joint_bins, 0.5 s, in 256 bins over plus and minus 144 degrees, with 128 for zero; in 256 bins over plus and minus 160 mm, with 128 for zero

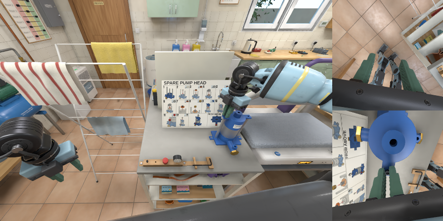R joints 107 59 -97 95 -86 90 113, 471 -366 194, 0 0 -100, -97 -23 0, 9. L joints 82 70 -76 133 -96 92 -90, 319 297 141, 1 -1 -100, 48 -88 1, 48. Torso joints 512. Base. Head -8 40. Camera 104 -13 566, 76 -11 -64, -15 -99 0

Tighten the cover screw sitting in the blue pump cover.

128 128 127 128 128 128 160 55 128 128 128 128 128 128 128 112 128 128 128 128 128 128
